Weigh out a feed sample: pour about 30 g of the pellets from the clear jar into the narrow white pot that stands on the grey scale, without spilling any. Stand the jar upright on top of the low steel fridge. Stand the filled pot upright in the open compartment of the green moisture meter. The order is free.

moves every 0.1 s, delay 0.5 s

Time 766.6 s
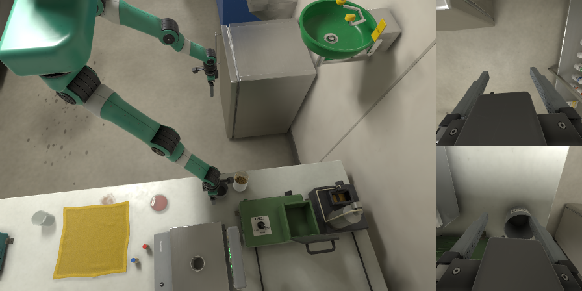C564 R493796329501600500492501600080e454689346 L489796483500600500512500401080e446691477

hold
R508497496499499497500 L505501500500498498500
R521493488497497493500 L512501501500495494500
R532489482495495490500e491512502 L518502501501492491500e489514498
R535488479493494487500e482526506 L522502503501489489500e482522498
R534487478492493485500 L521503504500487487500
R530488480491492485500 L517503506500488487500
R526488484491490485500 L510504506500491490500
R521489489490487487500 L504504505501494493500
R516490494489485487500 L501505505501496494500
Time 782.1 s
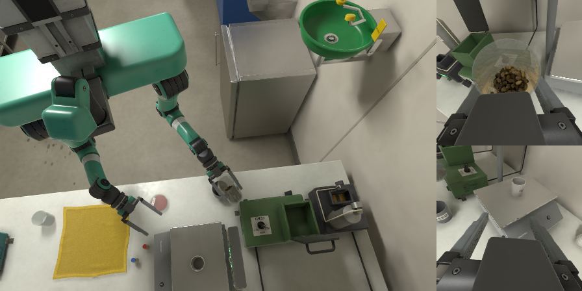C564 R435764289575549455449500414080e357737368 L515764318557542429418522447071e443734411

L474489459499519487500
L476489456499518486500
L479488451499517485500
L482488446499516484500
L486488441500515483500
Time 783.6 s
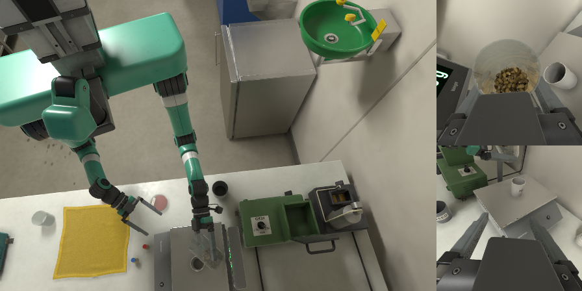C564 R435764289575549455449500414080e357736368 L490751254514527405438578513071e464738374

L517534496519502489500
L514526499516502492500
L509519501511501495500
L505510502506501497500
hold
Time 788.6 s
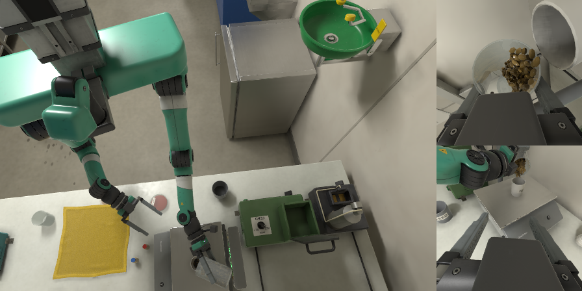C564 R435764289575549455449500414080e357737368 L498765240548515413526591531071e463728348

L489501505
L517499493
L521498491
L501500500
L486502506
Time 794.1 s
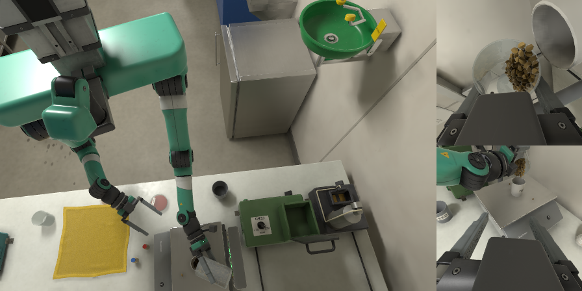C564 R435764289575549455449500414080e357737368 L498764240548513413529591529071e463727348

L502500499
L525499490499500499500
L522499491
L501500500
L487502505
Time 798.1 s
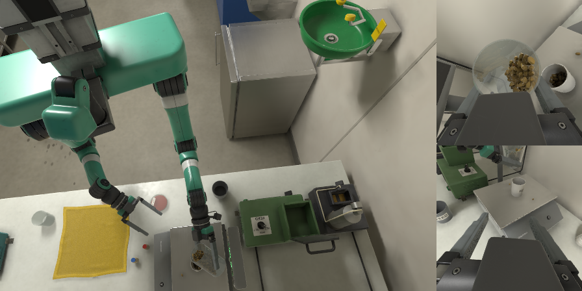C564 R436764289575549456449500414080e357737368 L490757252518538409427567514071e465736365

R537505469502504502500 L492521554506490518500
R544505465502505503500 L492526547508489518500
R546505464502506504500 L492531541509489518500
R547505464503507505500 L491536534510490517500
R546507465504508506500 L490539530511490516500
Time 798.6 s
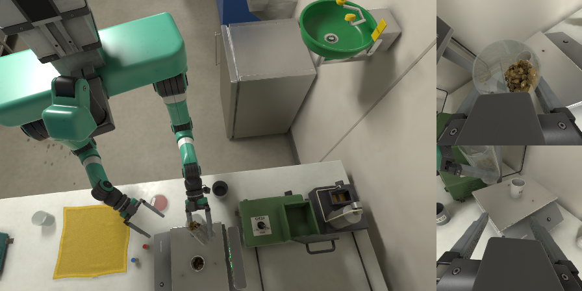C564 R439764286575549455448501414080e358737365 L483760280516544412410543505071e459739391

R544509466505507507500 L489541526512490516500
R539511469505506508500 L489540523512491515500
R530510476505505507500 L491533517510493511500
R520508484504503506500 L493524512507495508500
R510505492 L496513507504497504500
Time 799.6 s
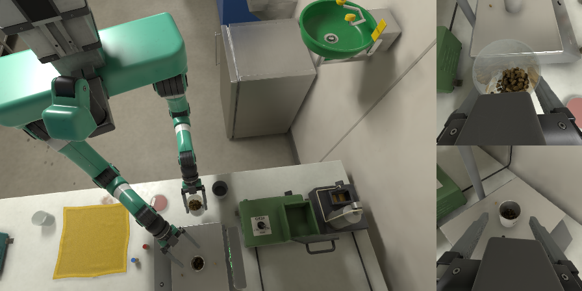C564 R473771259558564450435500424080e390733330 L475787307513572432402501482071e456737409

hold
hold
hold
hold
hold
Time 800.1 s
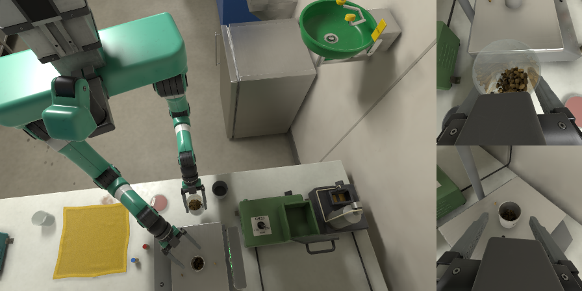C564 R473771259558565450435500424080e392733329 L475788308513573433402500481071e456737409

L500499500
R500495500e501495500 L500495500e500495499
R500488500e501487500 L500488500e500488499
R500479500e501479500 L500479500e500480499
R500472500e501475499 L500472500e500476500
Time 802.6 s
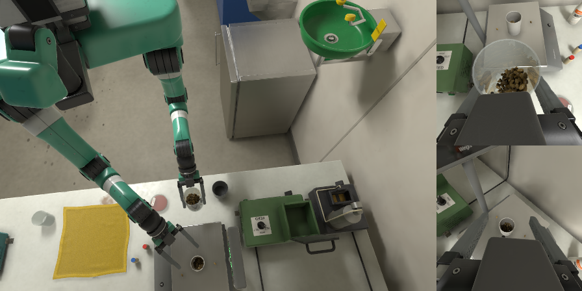C564 R473746258556565449433500426073e392706329 L475762308513573433402500481071e456710409

R482529484500521501490
R483527484500520500500
R485524486500517500497
R488518490501513500500
R493511494501509500500
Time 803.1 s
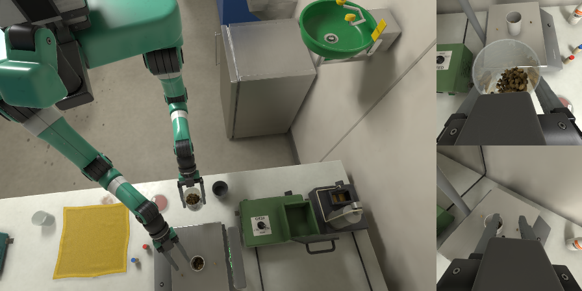C564 R467757251541565436416500446037e394705328 L475762308513573433402500481071e456710409

R496506497
hold
hold
hold
hold
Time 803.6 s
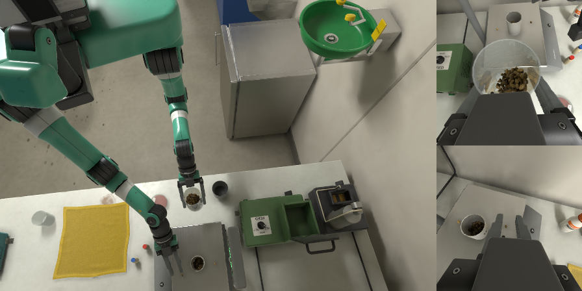C564 R460768245523566428405500469024e403699323 L475762308513573433402500481071e456710409

R499499500
R498500499 B500501501
R496500499 B501502502
R496500499500501500500 B501503502
R494500499 B501503503
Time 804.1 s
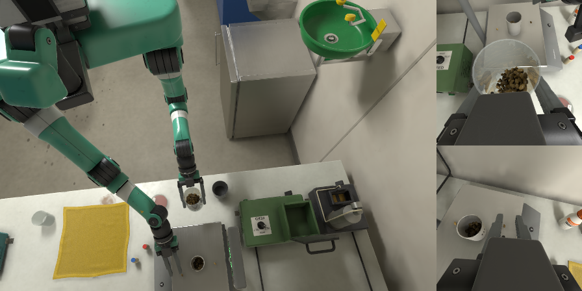C564 R459769245521566428404500472024e405697322 L475762308513573433402500481071e456710409

R492500499 B501503503
R490500498500501500500 B502504504
R489500497 B502505505
R488500498500501500500 B502506505
R486500498 B502506506
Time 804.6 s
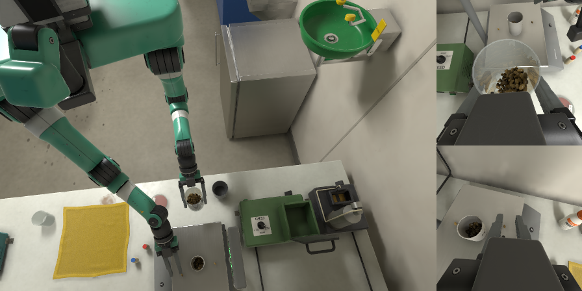C564 R460769245521566428404500472024e405698322 L476762308513573433402500481071e457710409

R485500497500502500500 B502507506
R484500497 B503508507
R482500497500502500500 B503508508
R481500496499502500500 B503508508
R479500496500503500500 B503509508
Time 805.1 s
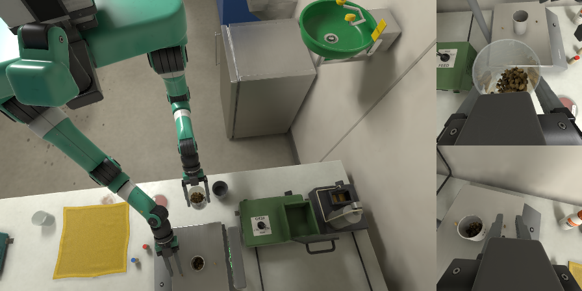C564 R460769245521566428404500472024e404701323 L480762309514573433402500479071e459710410

R479500496 B504510509
R477499496500502500500 B504511510
R475500496500502501500 B504511510
R475500496500503500500 B504511511
R474500495500503500500 B504512511
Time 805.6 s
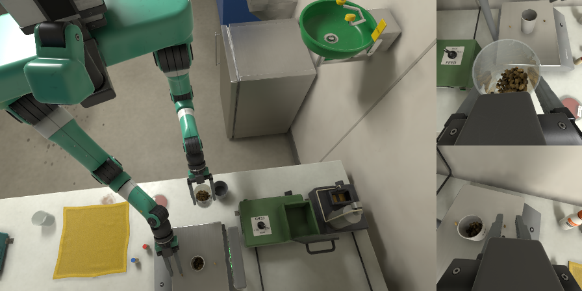C564 R460769245522566428404500472024e404704325 L486762311516573434403500477071e462710411

R472500495500503500500 B505512512
R472500495499503500500 B505513512
R470500494499503500500 B505513512
R470501495500503500500 B505514512
R469500494500503500500 B505514513
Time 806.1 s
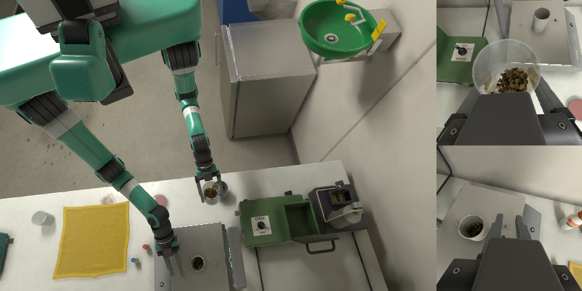C564 R460769245522566428404500472024e405707328 L495762315519573434404500473071e466710413

R468500494500504500500 B505514514
R467500494500504501500 B505515514
R466499494500504500500 B505515514
R466500494500504500500 B506515514
R465500494 B506515515
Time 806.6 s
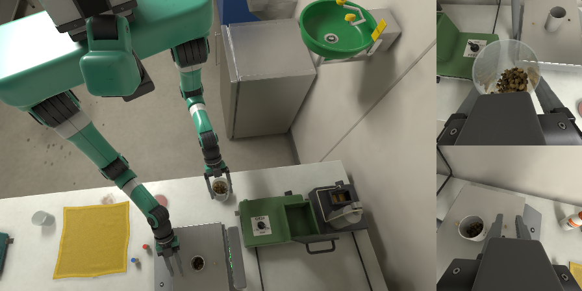C564 R460769245522566428404500471024e407710331 L505762319522573435405500469071e472710416

R466500493499503500500 B506516515
R464500494499504500500 B505516515
R464500494500504500500 B506517515
R463500494500504501500 B506517515
R464499493500504500500 B506517515
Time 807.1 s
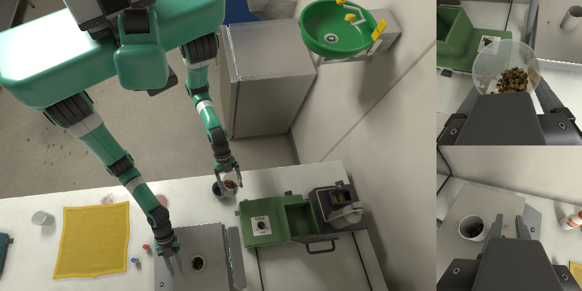C564 R460769245522566428404501472024e410712335 L515762324525573436407500464071e477710419

R462500493500504501500 B506516515
R463500493500504500500 B506516516
R462500493500504500500 B506517516
R462500494500504500500 B506517516
R463500493500504500500 B506517515
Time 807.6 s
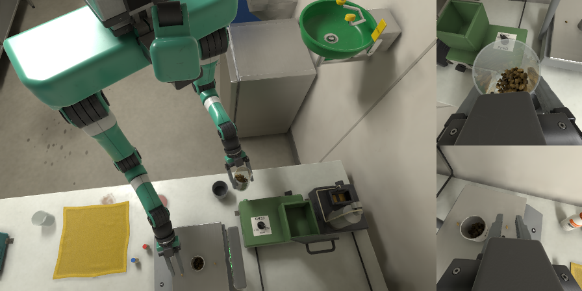C564 R461769245522566428404500471024e416713339 L527762331529573438409500458071e484710424

R463500493499504501500 B506516515
R463500493499504500500 B506516516
R462500493500504500500 B506517516
R463500494500504500500 B506517515
R464500494500504501500 B506516515
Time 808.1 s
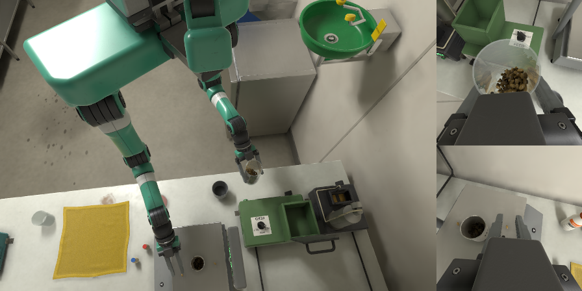C564 R461769245522566428404501471024e424713343 L539762338532573440412500453071e490710428

R463500494500504501500 B505516515
R464500493500504500500 B505516515
R465500494500504500500 B506516515
R465500493500504500500 B506515514
R466500494500504500500 B506515514
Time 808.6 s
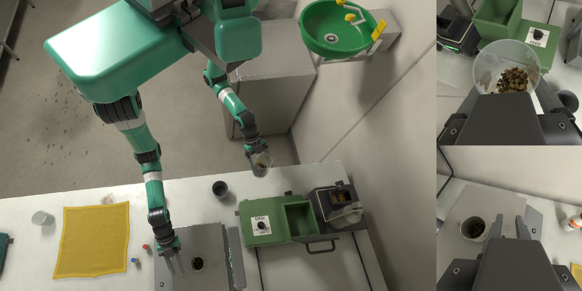C564 R461769244522566428404501471024e434713346 L550762346536573442414500448071e496710433

R466500494500504500500 B505515514
R468500494500504501500 B505515514
R468500494500504501500 B505514513
R469500494 B505514513
R469500494500503500500 B505513512
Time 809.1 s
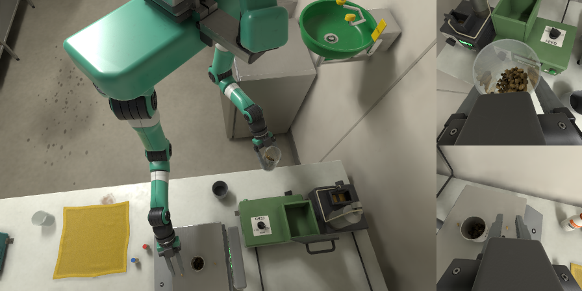C564 R461769244522566428404501471024e444713348 L560762354539573444417500443071e501710438

R471500496500503500500 B505513512
R472500495500503500500 B505513512
R473500495500503500500 B504512511
R474500495500503500500 B504511511
R474500495500503500500 B504511510
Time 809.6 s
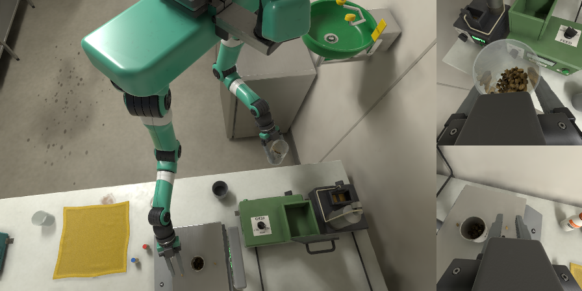C564 R461769244522566428404500471024e453713348 L569762362542573446421500439071e506710443

R476500496500503500500 B504511510
R477500496 B504510509
R479500496500502501500 B503509509
R480500496500502501500 B503509508
R481500497500503500500 B503509508
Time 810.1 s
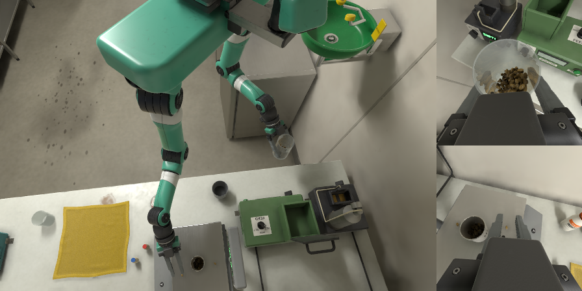C564 R461769244522566428404500471024e459713346 L576762369544573448423500436071e510710448

R483500497 B503508507
R484500497500502500500 B503507507
R485500497 B502506506
R486500497 B502506506
R487500498500501500500 B502505505
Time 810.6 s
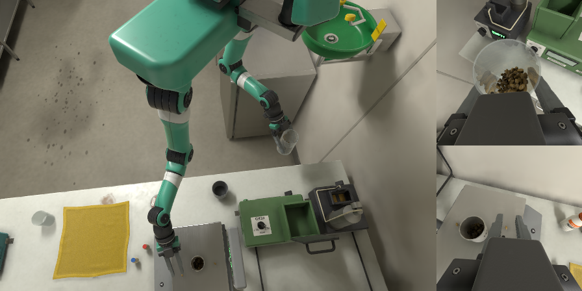C564 R461769244522566428404500471024e464712345 L581762375546573449425500434071e513710451

R490500498500502500500 B502505504
R491500498 B501504503
R493500499 B501503503
R493500498 B501502503
R496500499 B501502502
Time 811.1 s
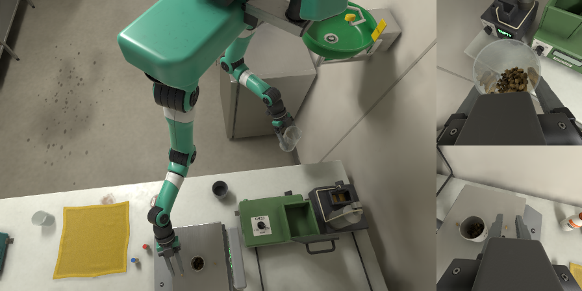C564 R461769244522566428404500471024e467712344 L585762379547573450427500432071e515710454

R497500500
hold
hold
hold
R500504499502502500500
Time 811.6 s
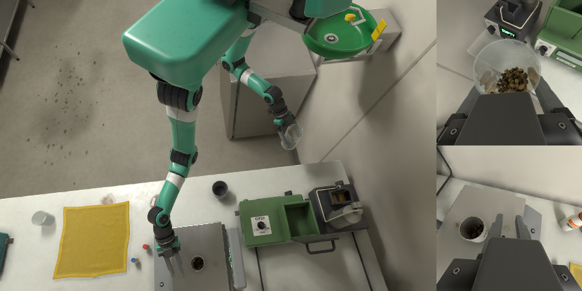C564 R461769244522566428404500472024e468711343 L587762381547573451428500431071e516710455

R501508498505505500500
R501513497509509500500
R501516496511512501500
R501517495513514501500
R502517496514514501500
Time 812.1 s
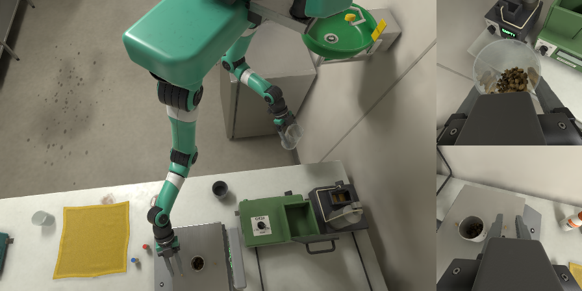C564 R460769244521566428404500472024e468711343 L587762381547573451428500431071e516710455

R502516497514514502500
R503516498515513502500
R503517499515512502500
R503516499515510501500
R502513500512507501500
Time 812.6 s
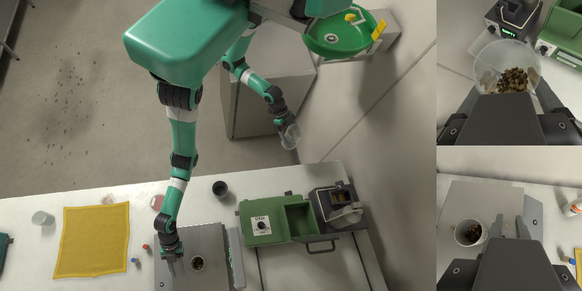C564 R461775243510576436401503487024e469710339 L587762381547573451428500431071e516710455

R501509501509504501500
R501505501
hold
hold
R500500500
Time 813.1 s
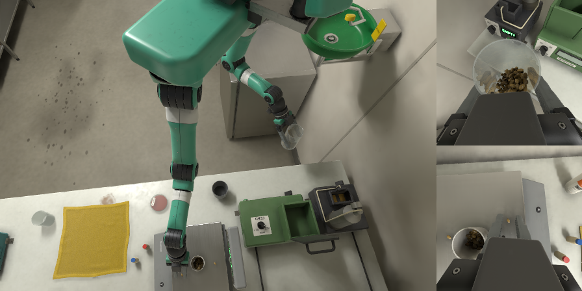C564 R462783242498589454400501506024e470707328 L587762381547573451428500431071e516710455

hold
R500501500501500500497
R500506500503500499500
R500511499506500499500
R500514499507500499500
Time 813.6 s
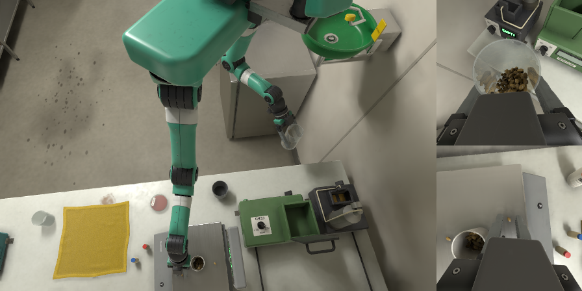C564 R462785242496591459400500508024e470704323 L587762381547573451428500431071e516710455

R500512500507500500500
R500509501505500500500
R500506501503500500500
hold
R501502500501500500497
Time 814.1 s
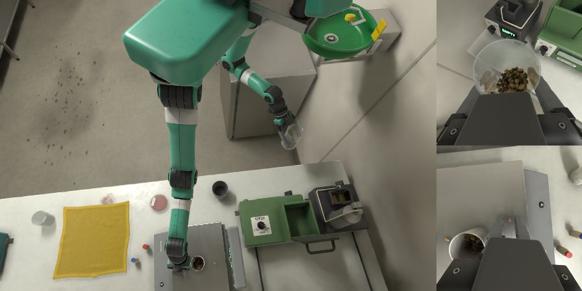C564 R462787242497593464400500508021e470702319 L587762381547573451428500431071e516710455

R501501500500500500497
hold
hold
hold
hold
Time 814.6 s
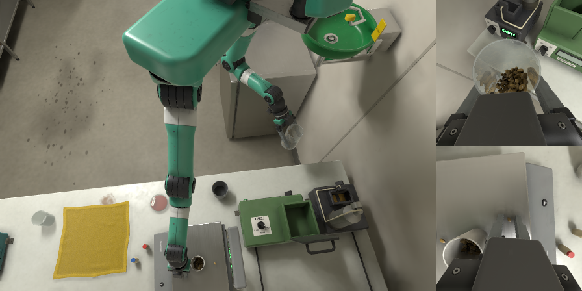C564 R462791242497595469400500508021e469696310 L587762381547573451428500431071e516710455

R500500500500500500497
hold
R500500500500500500497
hold
R500500500500500500497
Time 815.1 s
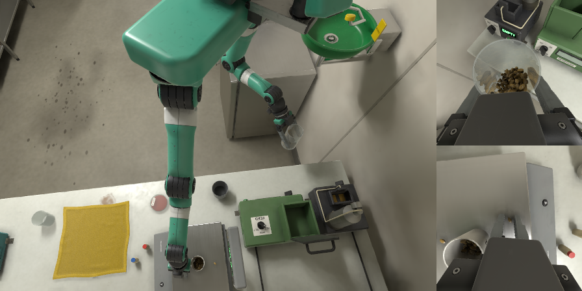C564 R463791242497595469400500508018e469696310 L587762381547573451428500431071e516710455

hold
R500500500500500500497
hold
R500500500500500500505
hold
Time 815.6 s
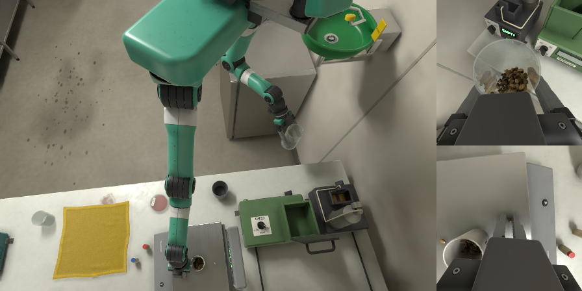C564 R463791242497595469400500508008e469696310 L587762381547573451428500431071e516710455

hold
hold
hold
hold
hold
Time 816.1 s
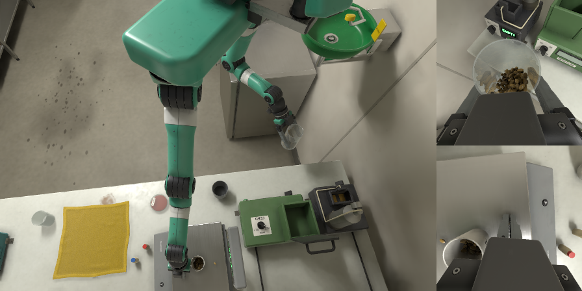C564 R463791242497595469400500508002e469696310 L587762381547573451428500431071e516710455

hold
hold
hold
R500496499499500500500
R500492499497500500500
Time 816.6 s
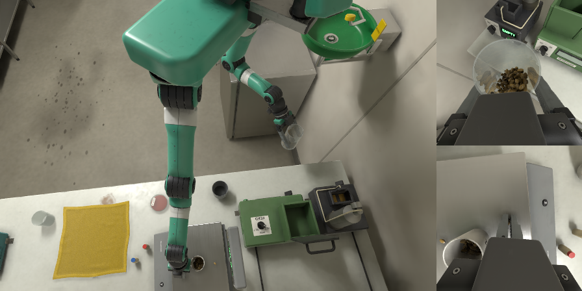C564 R463791242497595469400500508004e469696310 L587762381547573451428500431071e516710455

R502484498492500500500
R505477496486499501500
R513469495481497501500
R523464497479496501500
R533463509481494500500
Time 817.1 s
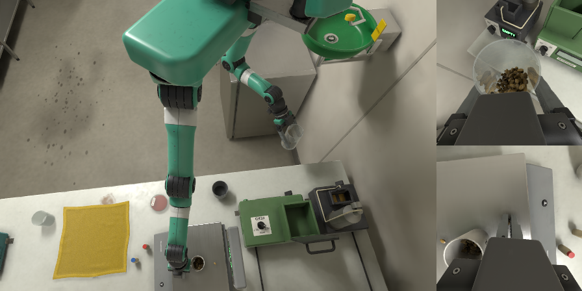C564 R463790242497595468400500508004e469696310 L587762381547573451428500431071e516710455

R539466522484493500500
R536480530490493500500
R529496529496494500500
R517510519500497500500
R508515509502498500500
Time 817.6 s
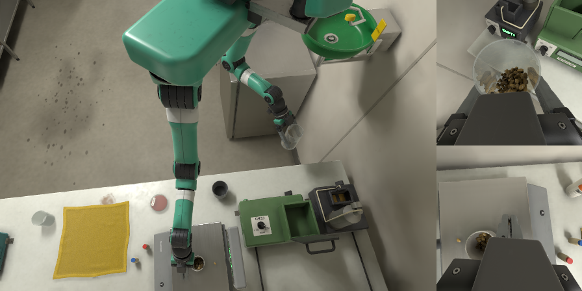C564 R468778240498585447400500505004e472707329 L587762381548573451428500431071e516710455

R503513503
R501506500501500500500
hold
hold
hold
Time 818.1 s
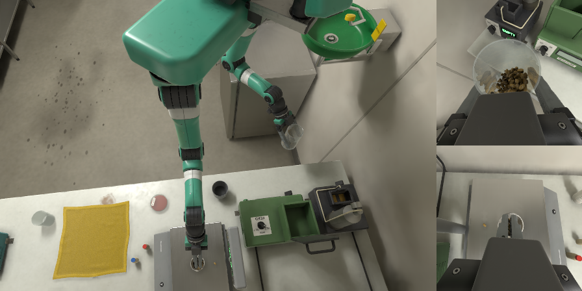C564 R480773251502579439400500497004e475712348 L587762381548573451428500431071e516710455

hold
hold
hold
hold
R497501502
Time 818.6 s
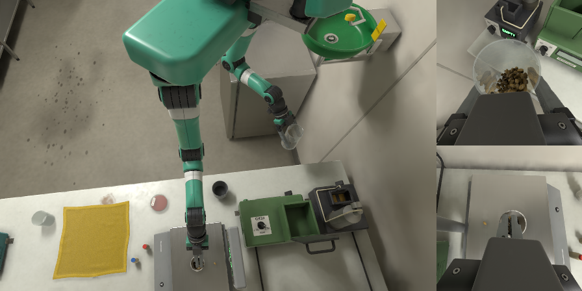C564 R481776251502580440400500497004e475712348 L587762381547573451428500431071e516710455

R494501503500500500514
R494501503
hold
hold
R500498500
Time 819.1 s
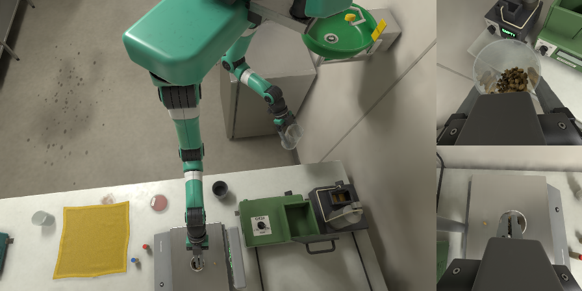C564 R481776251502580440400500497004e475712348 L587762381547573451428500431071e516710455

R502491500499499500500
R507483500498497500500
R520483497497494499500
R534490493498490499500
R542508493503488500500
